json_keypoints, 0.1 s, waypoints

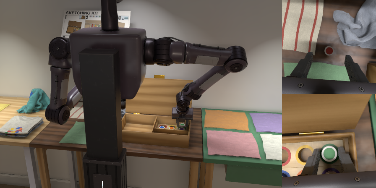R 354 -307 45, 45 0 -89, 0 -100 0, 36. L 421 175 138, 31 0 -95, 0 -100 0, 64. Base. Camera -1165 -345 814, 92 16 -36, 17 -99 -1
{"right": {"points": [299.7, -307.3, 152.4, 353.8, -279.3, 45.3, 354.0, -335.7, 45.5]}, "left": {"points": [383.6, 174.9, 251.7, 420.8, 133.0, 137.5, 420.6, 217.0, 137.6]}, "base": [0.0, 0.0, 0.000]}

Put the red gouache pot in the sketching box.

{"right": {"points": [300.2, -308.1, 194.7, 353.7, -279.3, 87.5, 354.1, -335.7, 87.3]}, "left": {"points": [383.7, 176.2, 251.7, 420.3, 133.9, 137.5, 420.7, 217.9, 137.4]}}
